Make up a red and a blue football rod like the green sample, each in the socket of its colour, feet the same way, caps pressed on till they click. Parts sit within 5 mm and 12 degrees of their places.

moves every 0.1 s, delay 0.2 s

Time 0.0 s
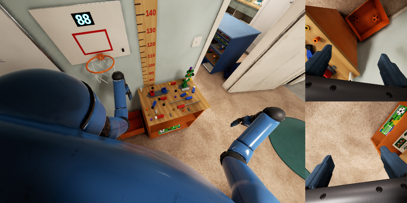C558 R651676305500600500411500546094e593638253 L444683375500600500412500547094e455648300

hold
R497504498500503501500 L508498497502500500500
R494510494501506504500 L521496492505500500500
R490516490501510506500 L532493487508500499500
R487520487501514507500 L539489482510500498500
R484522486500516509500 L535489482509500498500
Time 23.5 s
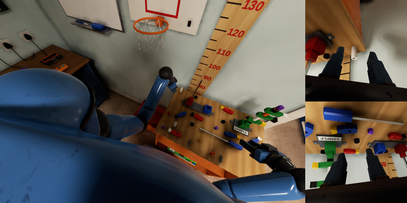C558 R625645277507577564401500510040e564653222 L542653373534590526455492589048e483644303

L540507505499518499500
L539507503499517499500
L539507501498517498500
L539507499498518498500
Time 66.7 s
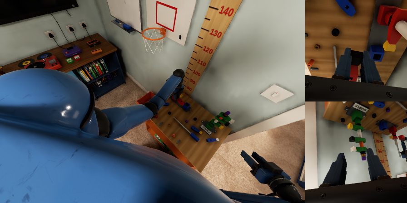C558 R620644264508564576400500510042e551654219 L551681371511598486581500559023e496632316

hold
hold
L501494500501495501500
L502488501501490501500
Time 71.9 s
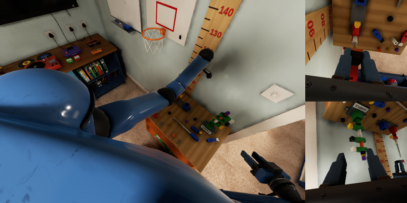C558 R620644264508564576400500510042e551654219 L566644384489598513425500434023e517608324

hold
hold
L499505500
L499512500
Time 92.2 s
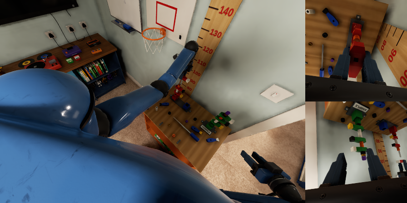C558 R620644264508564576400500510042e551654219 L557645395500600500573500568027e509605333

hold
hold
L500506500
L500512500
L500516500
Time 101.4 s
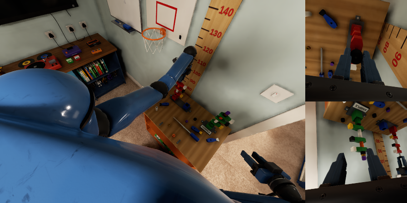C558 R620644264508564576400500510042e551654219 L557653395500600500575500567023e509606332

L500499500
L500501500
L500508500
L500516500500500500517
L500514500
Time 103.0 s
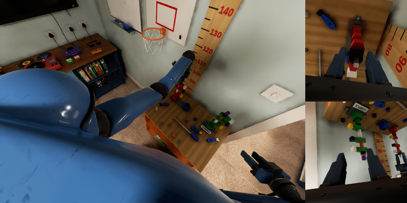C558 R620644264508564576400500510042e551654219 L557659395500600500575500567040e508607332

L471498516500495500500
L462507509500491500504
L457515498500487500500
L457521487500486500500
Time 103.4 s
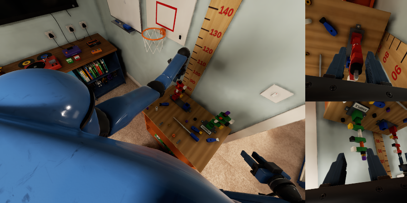C558 R620644264508564576400500510042e551654219 L548658401500600500571500570040e505607335

L460526482500488500500
L462529481500490500500
L464532482499493500500
L465534483499495501500
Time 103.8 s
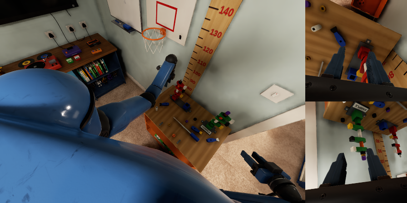C558 R620644264508564576400500510042e551654219 L529668395500600501556499583044e493624328

L466534483500496501500
L466534483500497500500
L468535481500498500500
L470535481500498500500
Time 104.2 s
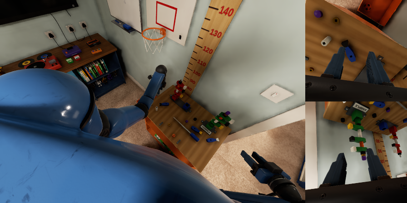C558 R620644264508564576400500510042e551654219 L514683387500600500550500587044e482637317

L474534481500498500500
L478531484
L485525489500499501500
L493519494
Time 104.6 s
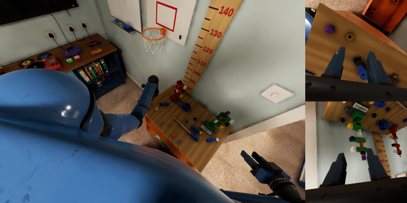C558 R620644264508564576400500510042e551654219 L502698379500600500547500588044e474645306

L498510497
L499503499
hold
hold
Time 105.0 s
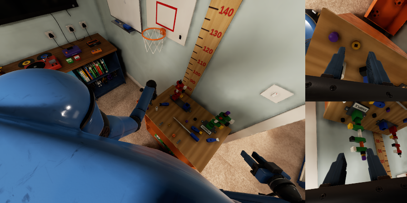C558 R620644264508564576400500510042e551654219 L498705377500600500547500588044e472647302

L500510500
L500521501
L500525500500499499500
L500523500
L500519500
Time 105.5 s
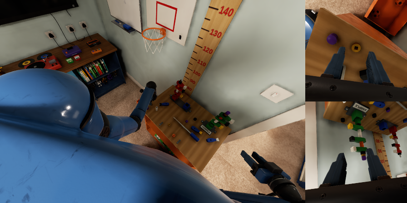C558 R620644264508564576400500510042e551654219 L498710377499600500547501588044e472647302

L500513500
L500506499
hold
L500500500
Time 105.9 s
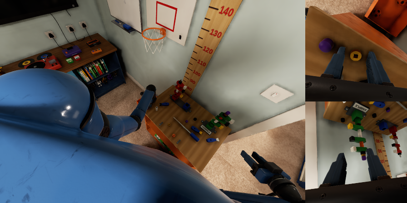C558 R620644264508564576400500510042e551654219 L498718377500600500546500589044e472647303

L500500500500500500460
L500500500500500500460
L500500500500500500460
hold
L500499500500500500469
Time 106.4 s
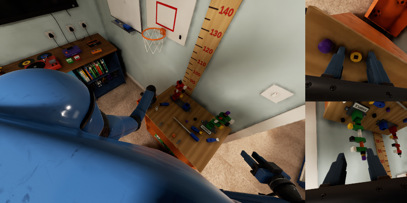C558 R620644264508564576400500510042e551654219 L498719377500600500546500589039e472647303

hold
hold
hold
L500487500
L502473501
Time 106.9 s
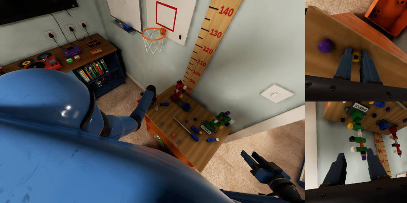C558 R620644264508564576400500510042e551654219 L498719377500600500546500589020e472647303

L510464508500502500500
L519460516500504500500
L526458520501505500500
L528459519501506500500
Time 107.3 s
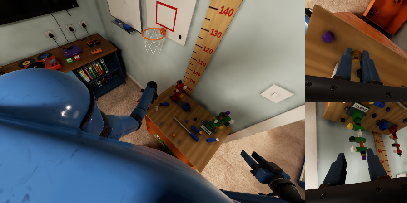C558 R620644264508564576400500510042e552654219 L501707380500600500548499588020e473646303

L529459517501506500500
L529458516501506499500
L529457514501506499500
L529457512501506500500
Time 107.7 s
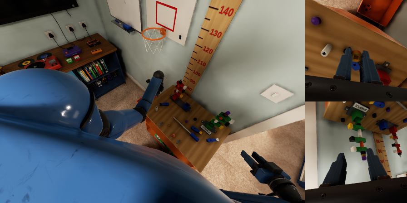C558 R620644264508564576400500510042e551654219 L514688387501600502555498583020e479640313

L530458510500506500500
L531458509500506499500
L532459507500506499500
L534459505500506500500
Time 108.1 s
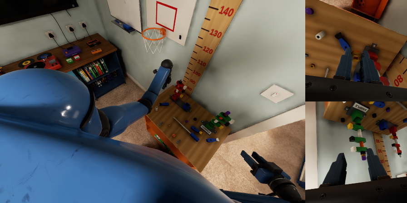C558 R620644264508564576400500510042e551654219 L527669393501600503563497578020e488631322

L536461504500506500500
L538464503499505500500
L538470501499505501500
L536478500499505501500
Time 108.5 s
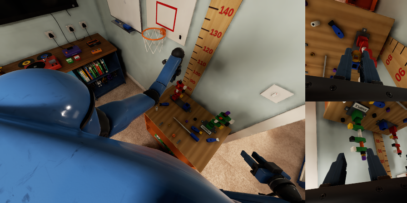C558 R620644264508564576400500510042e551654219 L542652395502600502570497572020e498619329

L527491499499504501500
L516502499499503500500
L507505499
hold
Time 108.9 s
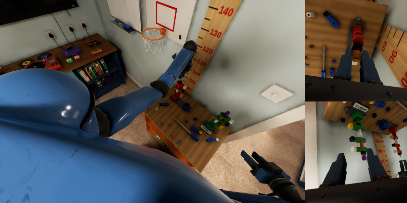C558 R620644264508564576400500510042e551654219 L556645395500600500574500567020e508605333

hold
hold
L500506500
L500512500
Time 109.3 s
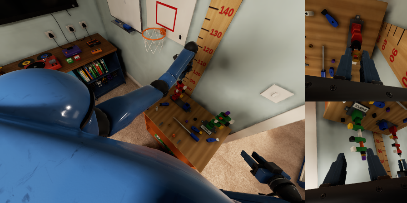C558 R620644264508564576400500510042e551654219 L557646395500600500575500566020e509604333

L499516500
L499516500
L500510500
L500503500
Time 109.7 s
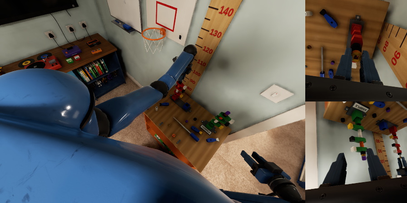C558 R620644264508564576400500510042e551654219 L557651395500600500575500566020e509606333

hold
hold
L500502499
L500504500500500501516
L500505500
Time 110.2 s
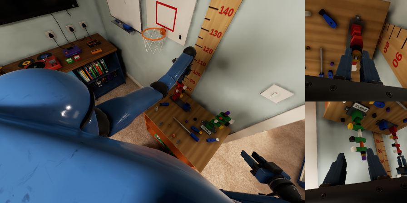C558 R620644264508564576400500510042e551654219 L557653395500600500575500567020e509606333

L500504500
hold
hold
hold
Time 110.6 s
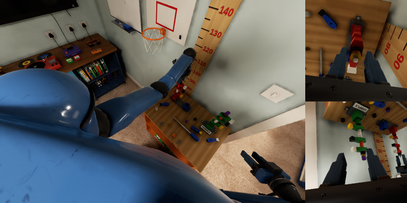C558 R620644264508564576400500510042e551654219 L557655395499600500575501567036e509606332

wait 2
L491496510
L485492516
L495489503501500499500
L511490483501500499508
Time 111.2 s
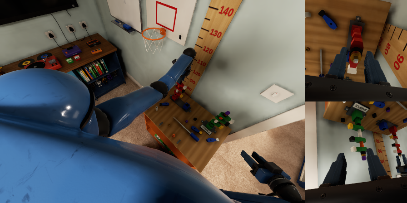C558 R620644264508564576400500510042e551654219 L556655397499600500575501566036e508606333

L523494466501500499500
L528500456501500499500
L526510453501500499500
L523519455
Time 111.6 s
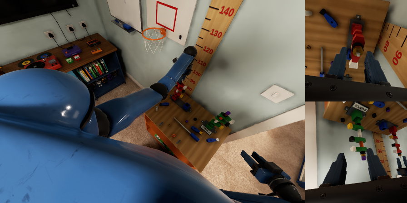C558 R620644264508564576400500510042e552654218 L559651391501600501575499567043e509609330

L520526458
L517531460499501500500
L514535461
L512537462499501500500
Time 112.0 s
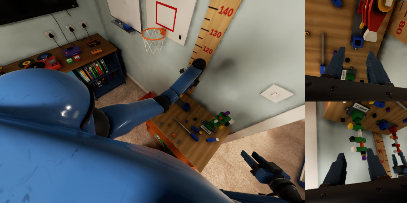C558 R620644264508564576400500510042e551654219 L569659371502600502575497566044e512620318

L510538463
L508539463499501501500
L506540464
L504540465
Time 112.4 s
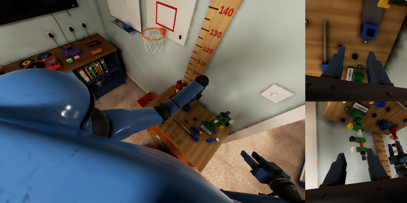C558 R620644264508564576400500510042e551654219 L575675355501600501576498565044e511628307

L501539468499501500500
L500536473
L499529481500501500500
L499521489
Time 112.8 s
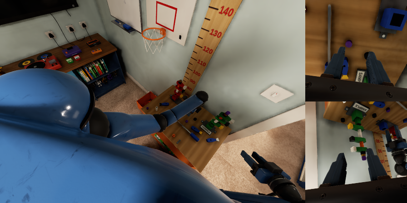C558 R620644264508564576400500510042e551654219 L577693339500600500576500564044e508634298

L499511496
hold
hold
hold
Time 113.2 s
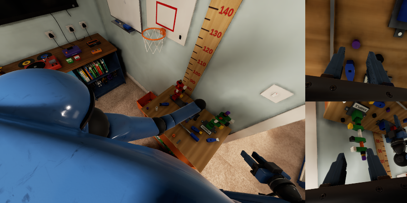C558 R620644264508564576400500510042e551654219 L576702334500600500577500564044e507636295

L501512500
L501524501
L500529500
L500528500
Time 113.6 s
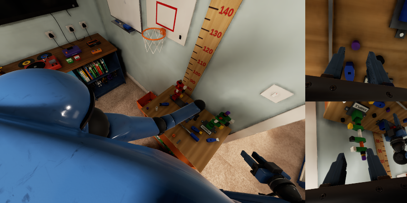C558 R620644264508564576400500510042e551654219 L577706334500600500577500564044e507636295

L500522500
L499515500
L499508500
hold
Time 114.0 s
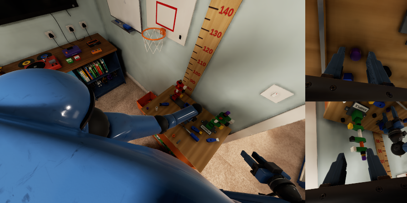C558 R620644264508564576400500510042e551654219 L577717334500600500577500564044e510634297

hold
L500500499500500500460
L500500499500500500460
L500499500500500500460
L500499500500500500463
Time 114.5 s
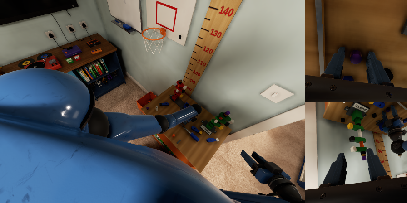C558 R620644264508564576400500510042e551654219 L576719334500600500577500564044e511633297

hold
hold
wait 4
L500487500
L500472502
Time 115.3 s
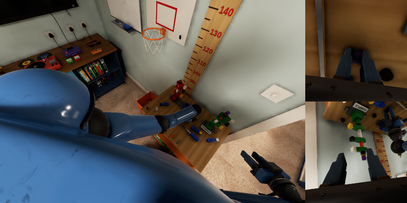C558 R620644264508564576400500510042e551654219 L577719333500600500577500564021e510633297

L500462511
L500457521
L499454527
L497455529500499501500
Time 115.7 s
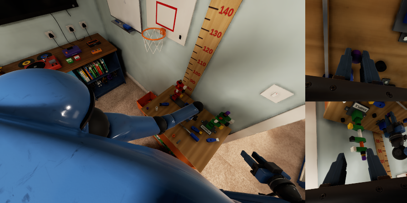C558 R620644264508564576400500510042e551654219 L577708336500600500577500564021e508635297

L495456530
L493456529
L491456529
L489457530500499500500
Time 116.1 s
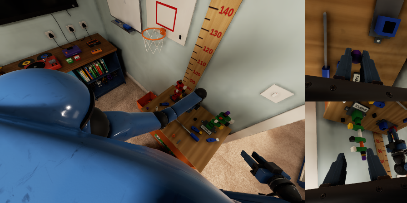C558 R620644264508564576400500510042e551654219 L575688348500600500576500565021e509631303

L489459532
L488461533
L487462535
L486464538500499500500
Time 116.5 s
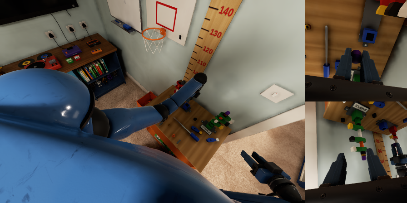C558 R620644264508564576400500510042e551654219 L571669362500600500576500565021e511626311

L485467540
L485470540500499500500
L484474538
L484479535
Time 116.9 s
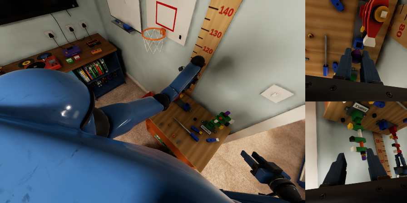C558 R620644264508564576400500510042e551654219 L565653378500600500575500566021e511616323

L487490526
L491500516501499500500
L495503507
L499501502
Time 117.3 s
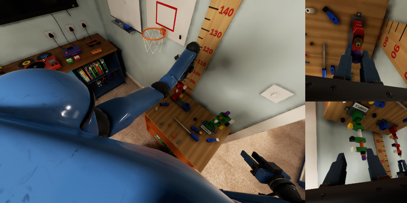C558 R620644264508564576400500510042e551654219 L558645393500600500575500566021e510605332

hold
hold
L500506500
L500512500
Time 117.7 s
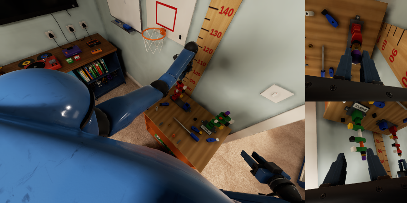C558 R620644264508564576400500510042e551654219 L557646395500600500574500567021e509605333

L500515500
L500513500
L500508500
hold
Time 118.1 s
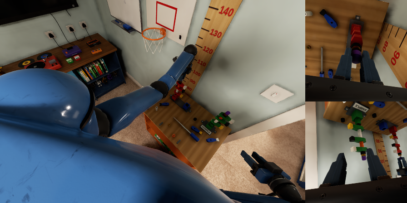C558 R620644264508564576400500510042e551654219 L557651395500600500574500567021e509606333

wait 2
L500505499
L500509499
L499513499499500501500
L499516500
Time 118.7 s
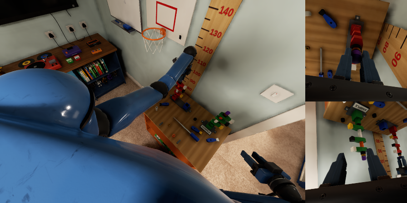C558 R620644264508564576400500510042e551654219 L557652395500600501574499567021e509606332

hold
hold
hold
hold
